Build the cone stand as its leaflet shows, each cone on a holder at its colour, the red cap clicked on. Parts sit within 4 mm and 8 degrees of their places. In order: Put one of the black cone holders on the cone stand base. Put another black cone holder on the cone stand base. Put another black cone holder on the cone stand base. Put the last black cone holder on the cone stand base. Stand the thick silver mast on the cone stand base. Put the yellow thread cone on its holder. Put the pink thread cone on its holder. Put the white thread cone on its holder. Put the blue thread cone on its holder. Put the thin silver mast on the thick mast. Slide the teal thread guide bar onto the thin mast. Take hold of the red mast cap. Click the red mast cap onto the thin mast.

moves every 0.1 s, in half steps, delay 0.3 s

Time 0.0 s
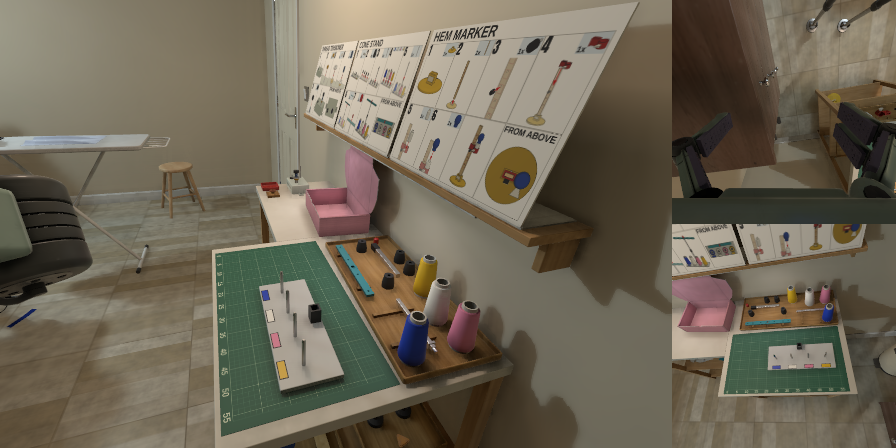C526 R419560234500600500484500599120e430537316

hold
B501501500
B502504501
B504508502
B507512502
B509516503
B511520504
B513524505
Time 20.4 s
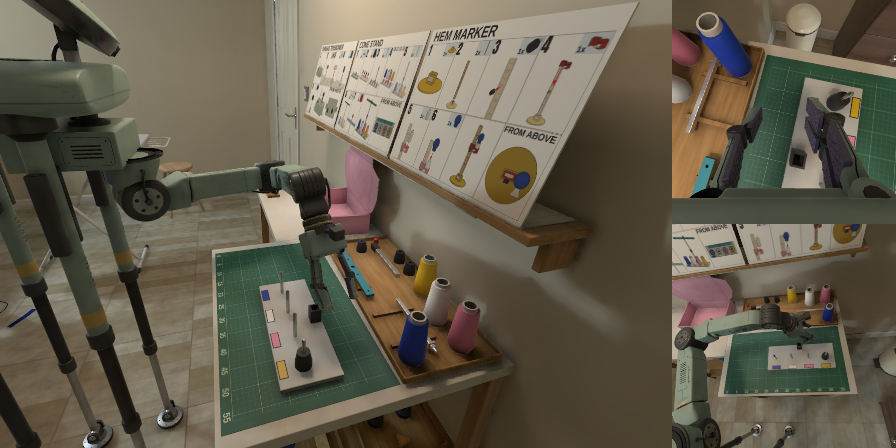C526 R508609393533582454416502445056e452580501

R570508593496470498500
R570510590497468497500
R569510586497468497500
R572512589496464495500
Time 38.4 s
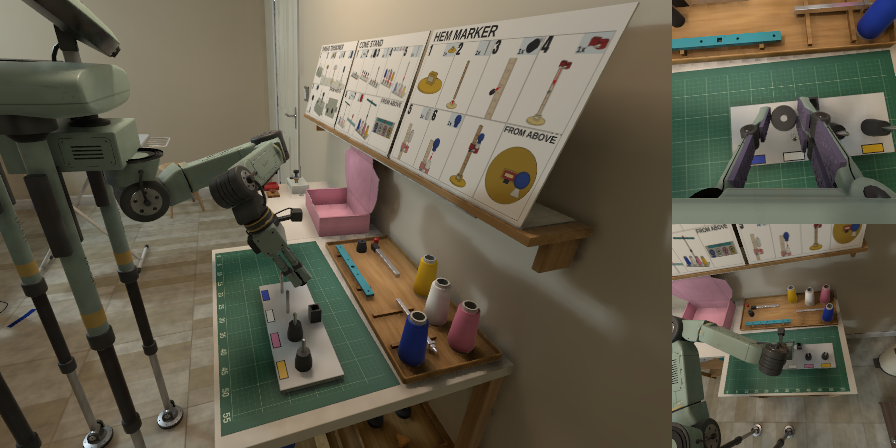C526 R481608410549586512523501403033e454555493

R499500498
hold
R500500500
hold
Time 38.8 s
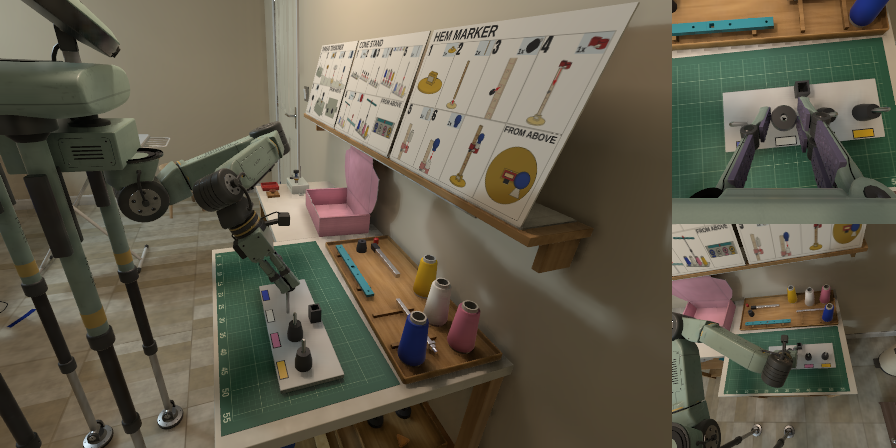C526 R477608405549587512523500403033e455550488

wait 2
R500508500
R500514500
R500518500
R500518500
R502512499
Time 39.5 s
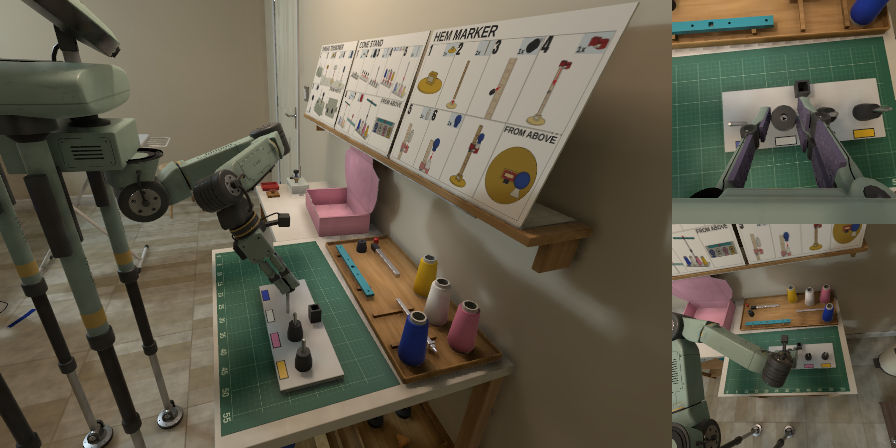C526 R477609405549587512523500403033e455550488

hold
hold
R500522500
R500544500
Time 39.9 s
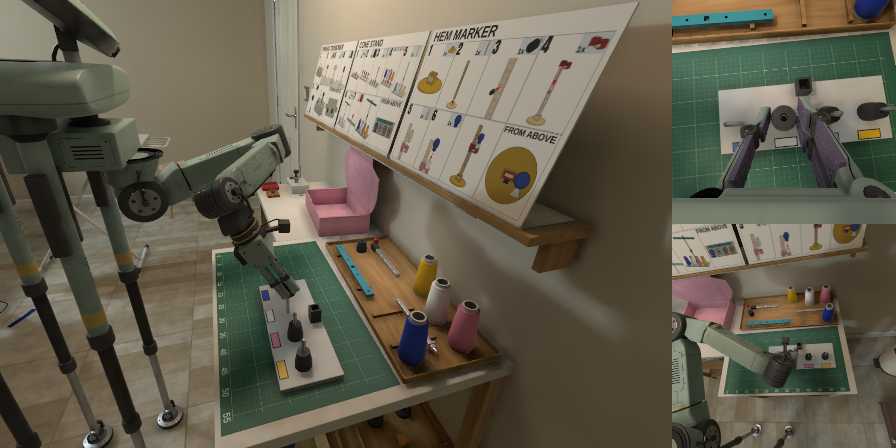C526 R477612405549587512523500403033e456551488

R500560500
R500558500
R500548500
R500530500
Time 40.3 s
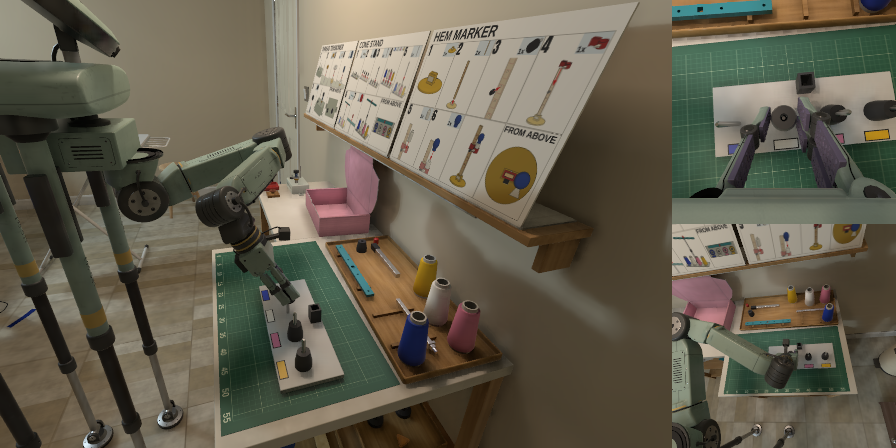C526 R477618405549587512523500403033e457553487

R500514500
hold
hold
R500504500498500501515
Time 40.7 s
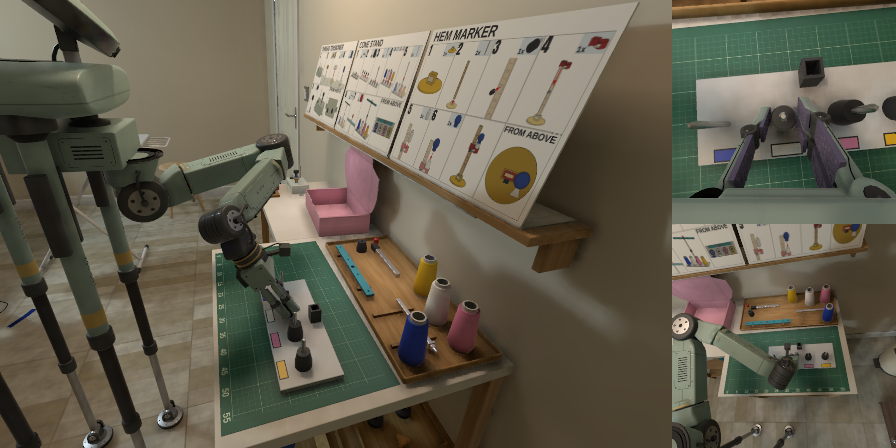C526 R477626405549587512523500403033e459558487

hold
hold
hold
hold
hold
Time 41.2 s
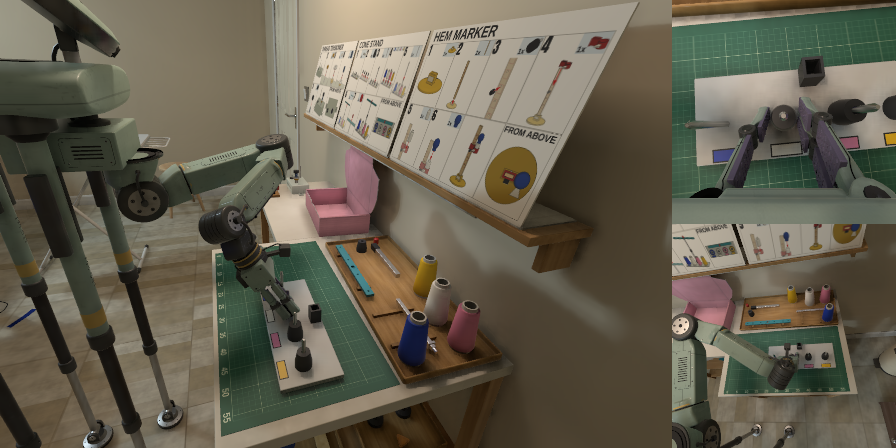C526 R477627405549587511522500403039e459558487

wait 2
R500482500
R500464500
R500446500
R502438499
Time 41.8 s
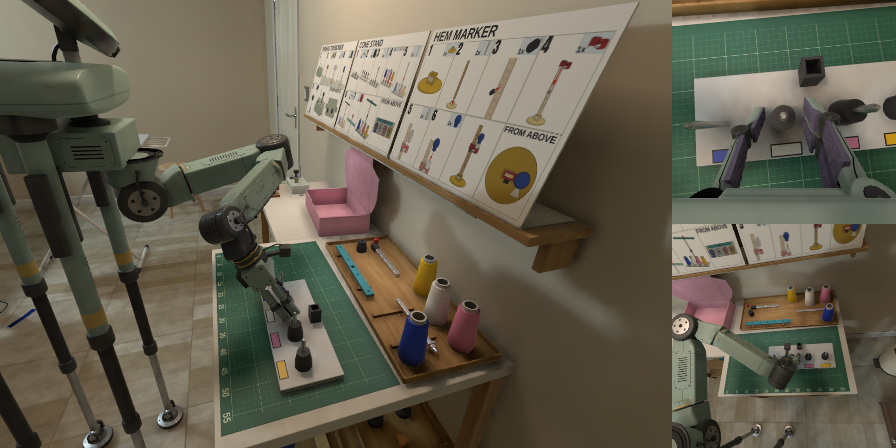C526 R477627405548587511523500403048e458558487

R502438499
R501448502
R509466513
R518480527500500500507
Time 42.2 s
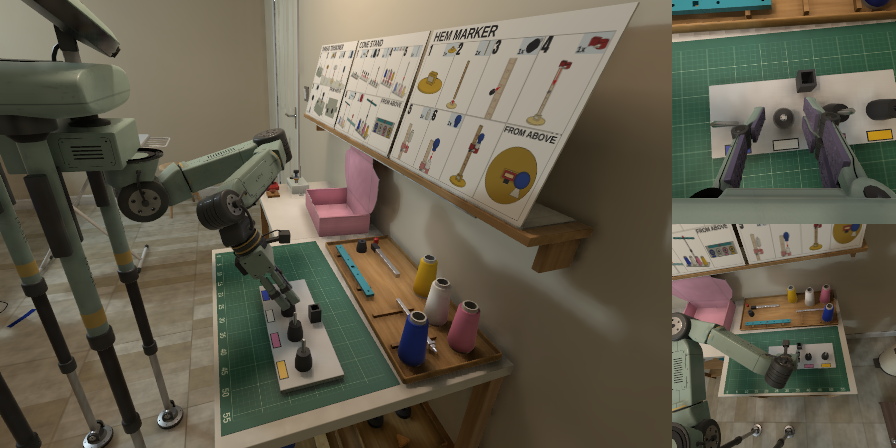C526 R477617405548587511523499403048e457553488

R533488551
R546494571498498501500
R555496588500498503500
R557498591
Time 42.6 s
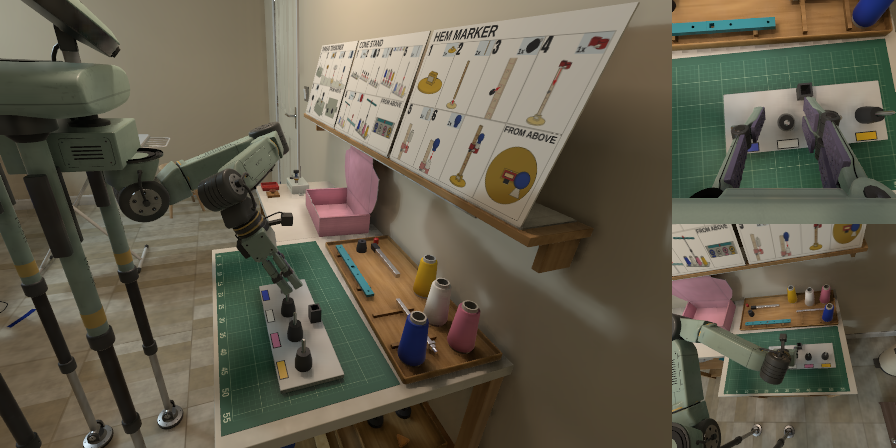C526 R479608408548587511522500403049e453550491

R560500594501498502500
R559504592
R559508592501498502500
R557510593501496502500
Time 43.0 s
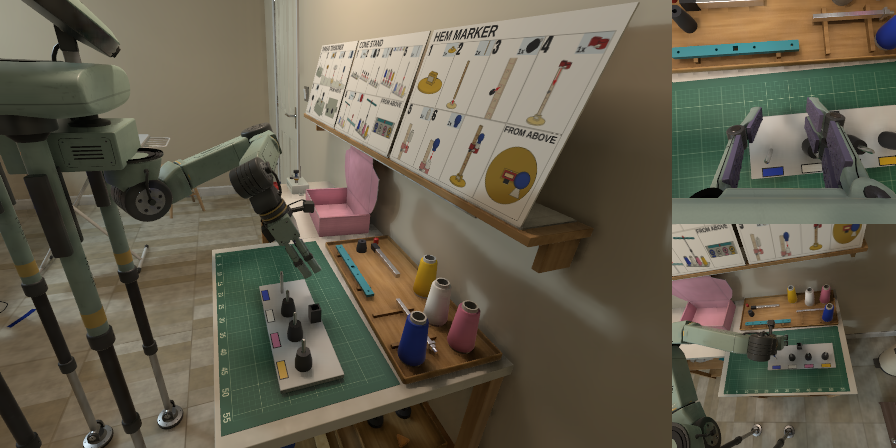C526 R489607424547588511523500403055e443554506

R556510592503496500500
R556512595503496500500
R557512596502496499500
R556514595500494497500
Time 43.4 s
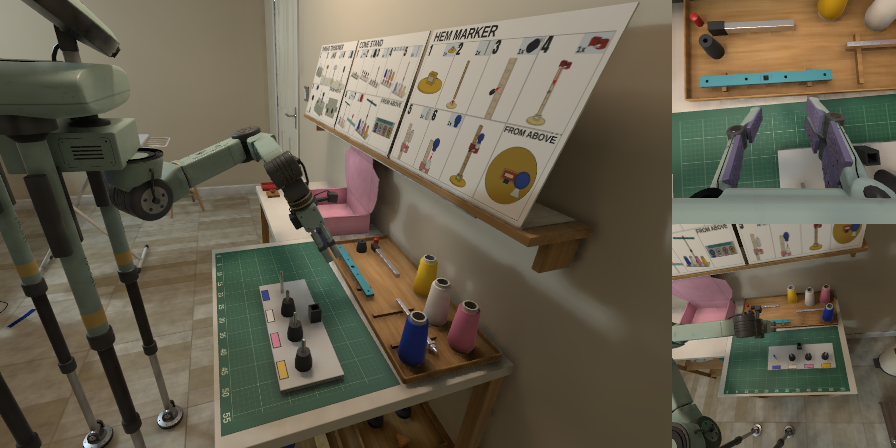C526 R502609444545588512525500403055e432558517

R556512592502494496500
R554512593500494494500
R548514586500496494500
R543516577
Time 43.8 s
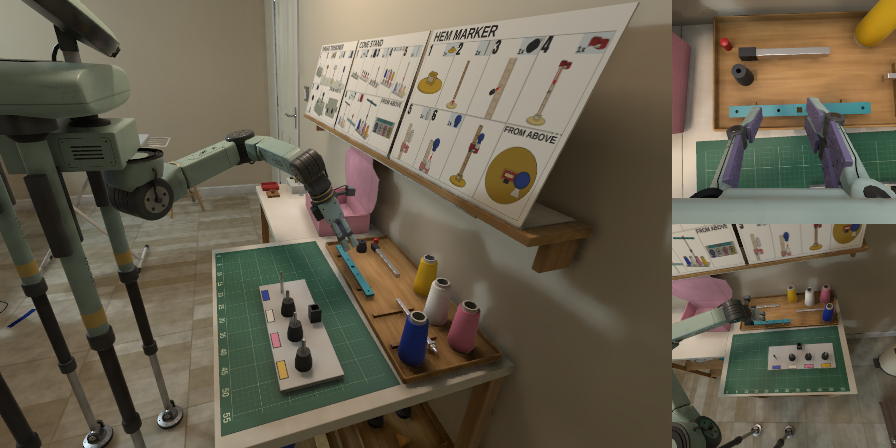C526 R513611464545588514528501404055e426562522

R532512555
R518508532499500498500
R507504515
hold
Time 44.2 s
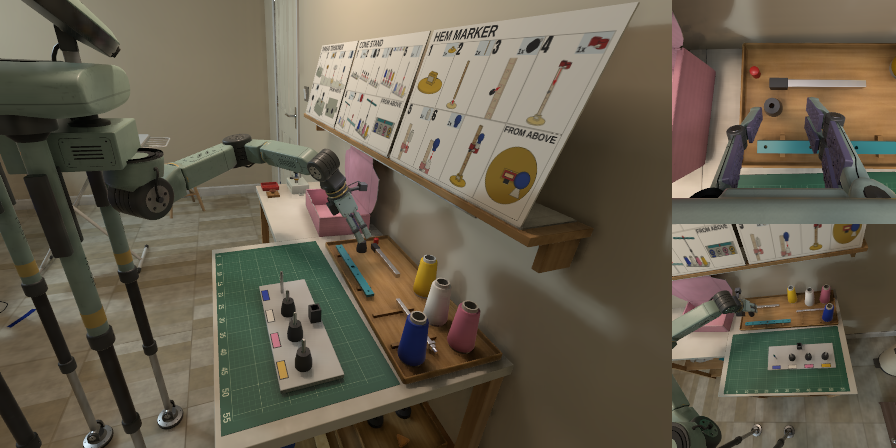C526 R524614482547587516531501405055e422566525

hold
hold
hold
hold
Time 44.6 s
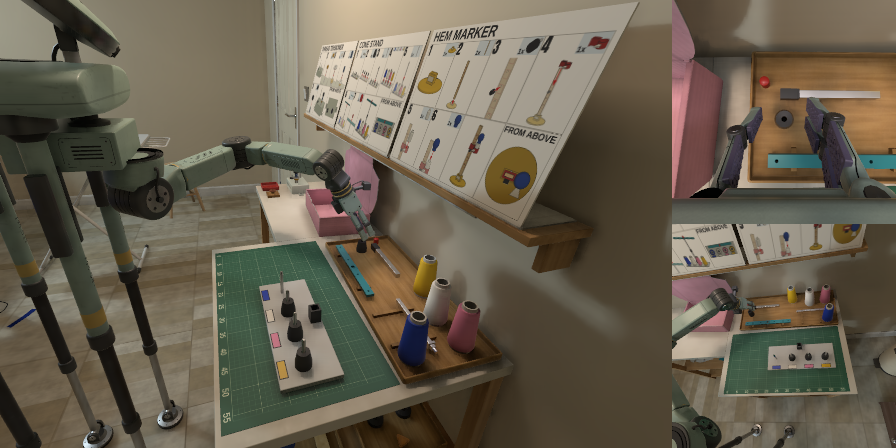C526 R526616487547587515531500405055e421567526

hold
R502518499
R500536500
R500546500
R500546500
R500540500
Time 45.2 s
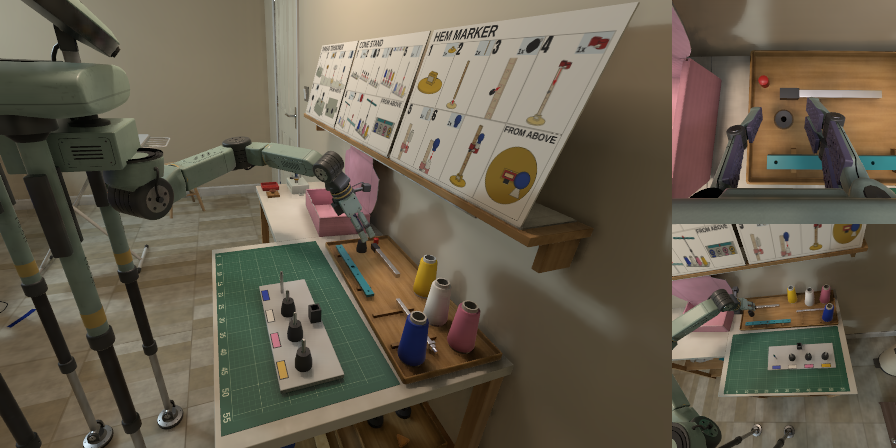C526 R527618486547587515531500405055e421568525

R500530500
R500516500
hold
R500500500
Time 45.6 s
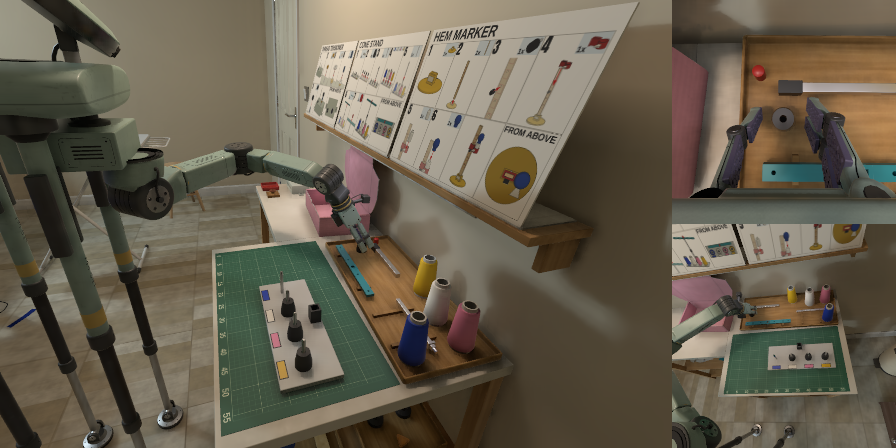C526 R527627486547587515531500405055e422573526

R498500501500500500460
R498500501500500500460
R500500500500500500460
R502500499500500500460
R500500500500500500460
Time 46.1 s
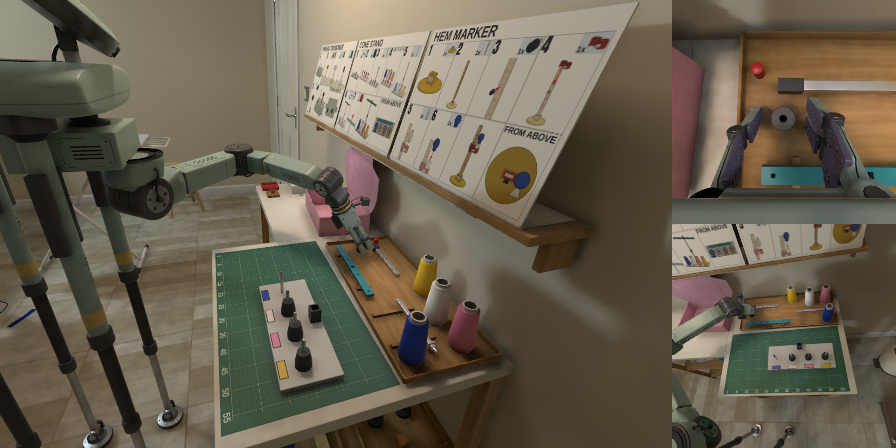C526 R527628486547587515531500405055e421574526

R500500500500500500466
hold
hold
hold
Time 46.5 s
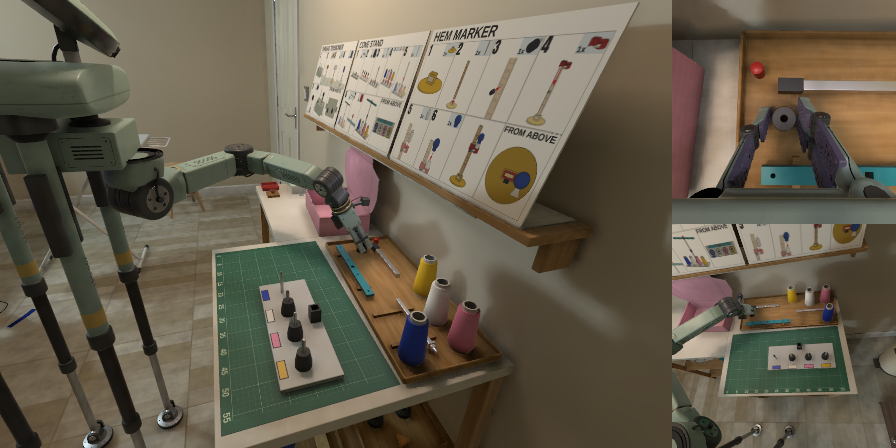C526 R527628486547587515531500405034e421574526

hold
R500480500
R499464498
R491462489500496500500
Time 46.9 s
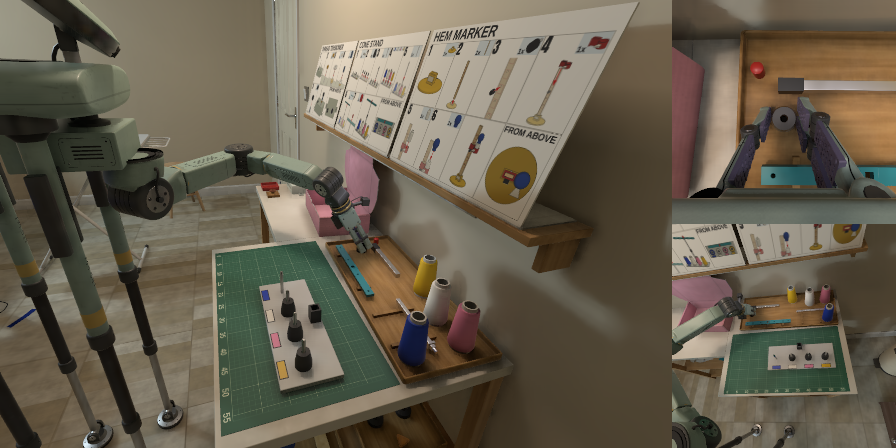C526 R527628486547587515531500405033e421574526

R479470476500492497500
R461470452500486497500
R442466434499480496500e508480493
R432468421499478496500e516480488
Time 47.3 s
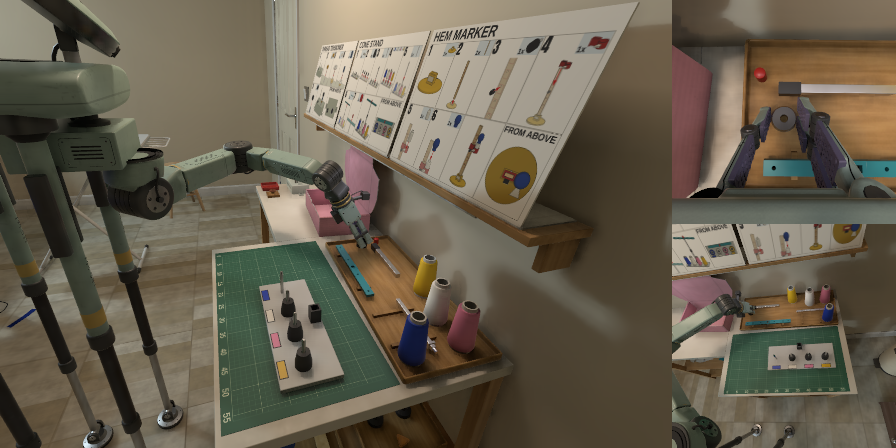C526 R526622486547587516532500405033e421571526

R427470415497478497500
R425474414497480500500
R427480413496484501500
R423484411498486501500
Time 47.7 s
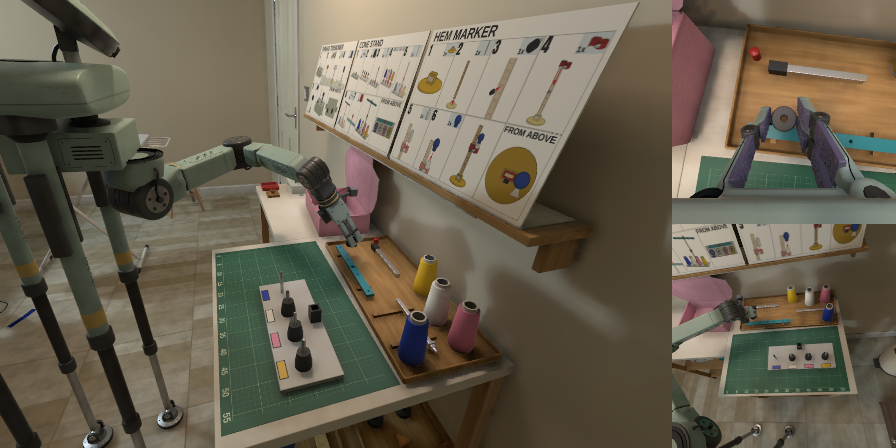C526 R515616473548585521543498410033e422567525

R421486409500486500500
R423488411504484499500e557434440
R424490412504482499500e562428425
R422492414503482503500e567450418
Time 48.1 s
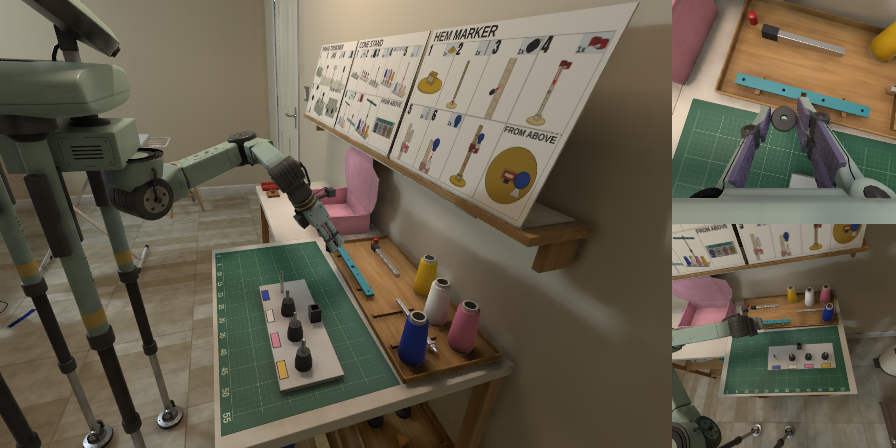C526 R500611455546585525554496416033e429562520

R422494417499486508500
R433494429498490510500
R446494444498492510500
R464498465498494507500
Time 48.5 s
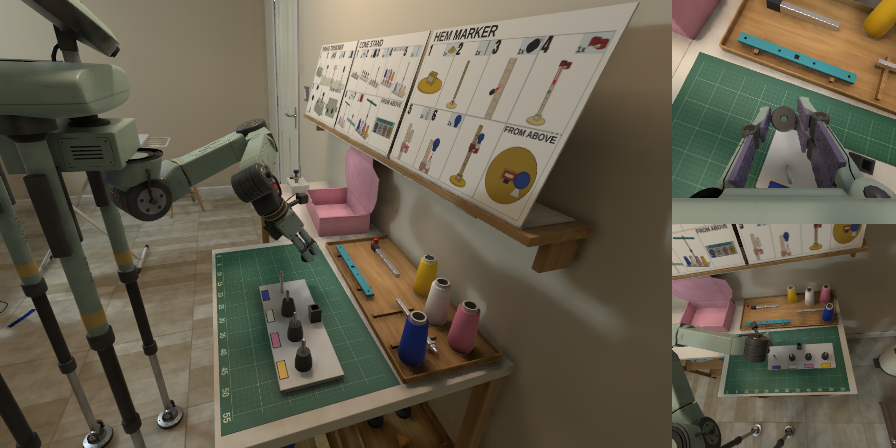C526 R483609437544584533563497423033e442550506

R480500480
hold
R497500497498500501500
R499500498
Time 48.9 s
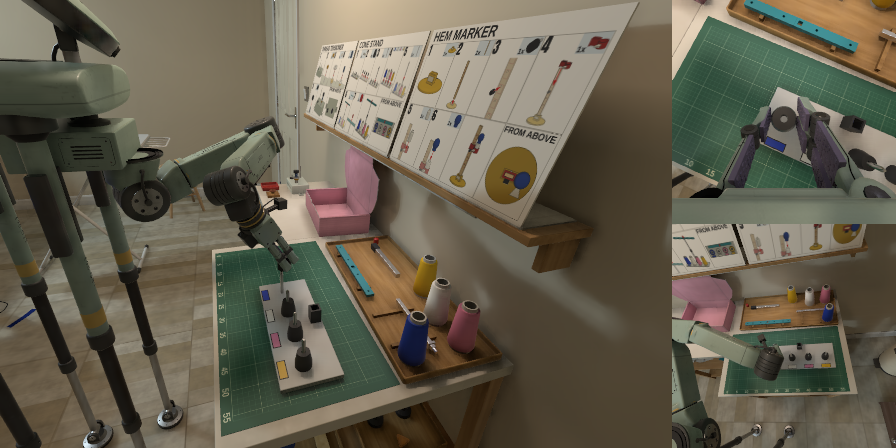C526 R472608425537586534568500426033e450547494

hold
hold
hold
hold
